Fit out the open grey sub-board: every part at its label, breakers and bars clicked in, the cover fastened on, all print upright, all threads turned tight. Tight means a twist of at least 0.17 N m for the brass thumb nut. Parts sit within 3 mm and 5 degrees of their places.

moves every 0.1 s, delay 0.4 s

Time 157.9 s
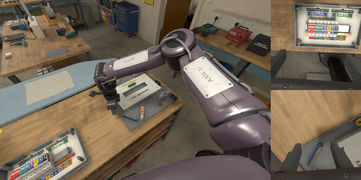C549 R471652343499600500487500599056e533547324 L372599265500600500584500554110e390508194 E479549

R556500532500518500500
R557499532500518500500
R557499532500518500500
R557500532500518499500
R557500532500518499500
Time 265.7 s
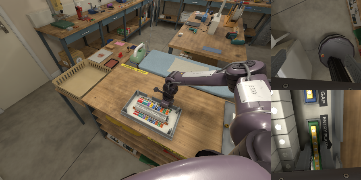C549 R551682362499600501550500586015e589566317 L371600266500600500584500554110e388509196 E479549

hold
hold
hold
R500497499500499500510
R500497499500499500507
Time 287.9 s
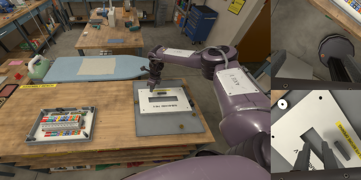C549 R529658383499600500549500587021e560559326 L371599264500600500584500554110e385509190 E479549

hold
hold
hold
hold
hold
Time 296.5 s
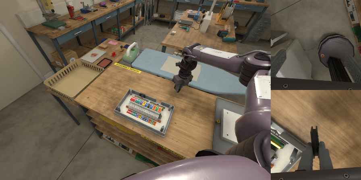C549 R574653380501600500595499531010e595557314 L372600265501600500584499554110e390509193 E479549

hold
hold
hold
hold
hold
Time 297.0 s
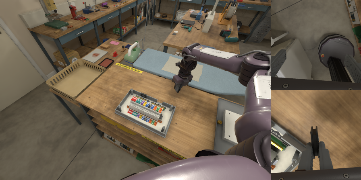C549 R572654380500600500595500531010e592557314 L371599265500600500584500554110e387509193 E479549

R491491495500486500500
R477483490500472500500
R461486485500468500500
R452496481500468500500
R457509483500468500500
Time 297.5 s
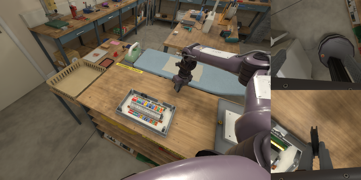C549 R573654380500600500595500531010e593557314 L371599265500600500584500554110e388509194 E479549

R469520487500471501500
R484530493500481501500
R496534498
R501529499500499500500
R502519499
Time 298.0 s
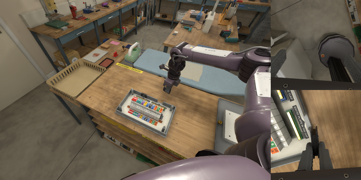C549 R553651373501600500562499578010e591555316 L372599265500600500584500554110e389509194 E479549

R500509499
hold
hold
R501498499
hold
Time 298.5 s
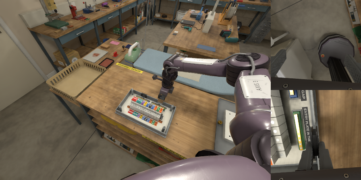C549 R549666371500600500548500588010e586561318 L371599265500600500584500554110e388509193 E479549

hold
hold
R501499500
hold
hold
hold
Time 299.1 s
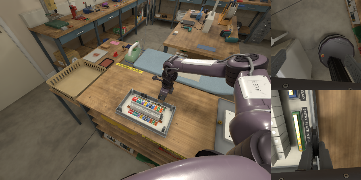C549 R549667372500600500548500588010e586561318 L371599265500600500584500554110e388509194 E479549

R500505498500499501500
R500509498
R501507498
R501502498501500500500
hold
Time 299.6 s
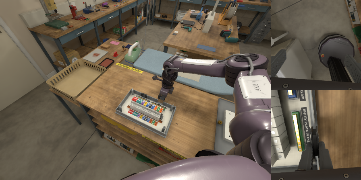C549 R549667372500600500548500588010e586561318 L371599265500600500584500554110e388509194 E479549

hold
R500501499
R500504500499501499500
R499504500
R498502500500500500500
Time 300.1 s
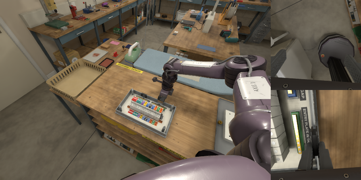C549 R549670371500600500547500588010e586563318 L371599265500600500584500554110e388509194 E479549

R498501500
hold
R499499500
R499500500
R499501500
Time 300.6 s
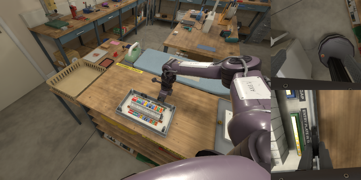C549 R549672372501600499548500588010e584564319 L371599265500600500584500554110e389509194 E479549

R500502499
hold
hold
hold
R500505499
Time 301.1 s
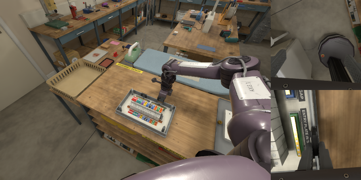C549 R548672372501600500548500588010e583564319 L371599265500600500584500554110e388509194 E479549

R500511499
R500514498
R500513499
R500510499
R500506499
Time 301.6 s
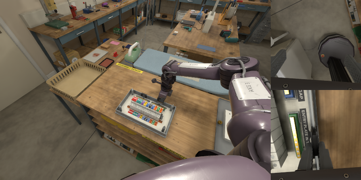C549 R548674372500600500548500588010e583565319 L371599265500600500584500554110e388509194 E479549

R500503499
hold
hold
hold
R500501499500500500511
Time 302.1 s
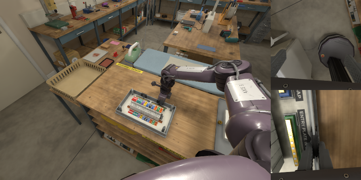C549 R548680372500600500548500588010e581568319 L371599265500600500584500554110e388509194 E479549

hold
hold
hold
R501500499
hold
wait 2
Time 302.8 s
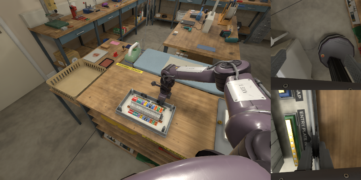C549 R548680372500600500548500588018e581568320 L371599265500600500584500554110e388509194 E479549

hold
hold
R500487499
R500473499e506485500
R501463499e509478498
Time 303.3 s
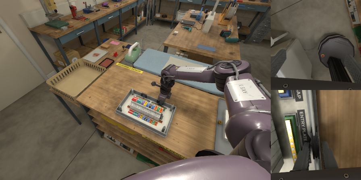C549 R548680372500600500548500588021e581568320 L371599265500600500584500554110e388509194 E479549

R502459498e510480497
R501463498
R500471499
R500484499
hold
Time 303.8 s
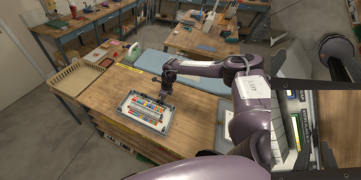C549 R549668372500600500548500588021e584562319 L372599265500600500584500554110e389509193 E479549

R501500499
hold
B500500499
B499496491
B498489475
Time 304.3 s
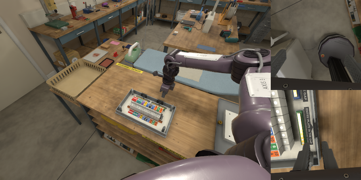C549 R548658372500600500548500588021e588557317 L371600265500600500584500554110e388509194 E479549

B496482458
B494477445
B493473438
B493472436
B494475441
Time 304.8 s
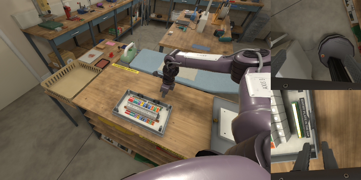C549 R549657372501600500548500588021e587557319 L372600265501600500584499554110e390509192 E479549

B495479450
B496485464
B498492480
hold
hold
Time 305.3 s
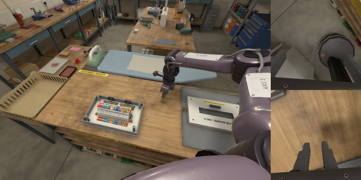C549 R548659371500600499548501588021e583557318 L371599264500600500584500554110e386509190 E479549

hold
hold
hold
hold
hold
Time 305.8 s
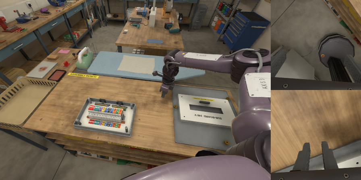C549 R548658372500600500548500588021e588557317 L371600265500600500584500554110e389509194 E479549

hold
hold
R510488499500517500535
R524479498500535500500
R536482498500540500500
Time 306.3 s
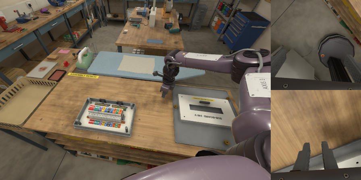C549 R548658372500600500548500588021e587557317 L371599265500600500584500554110e388509194 E479549

R545489498500540500500
R548494498500540500500
R547497499500540500500
R546499499500540500500
R546499498500540500500
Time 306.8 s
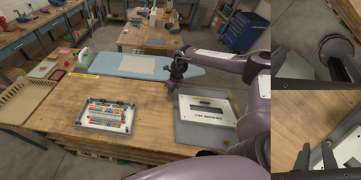C549 R560651371500600499584500555024e595556313 L372600265500600500584500554110e389509194 E479549

R547499498500540499500
R548499498501540499500
R547500497501540500500
R547500498500540500500
R547501498500540500500e500499501
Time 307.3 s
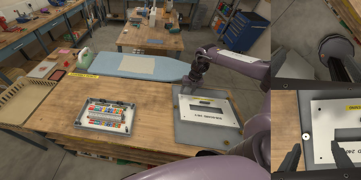C549 R589650371500600499596500472056e606557303 L371599265500600500584500554110e388509194 E479549

R545502499500540500500
R542505499500540499500
R537509498500540499500
R526510498500540499500
R513511498500537500500
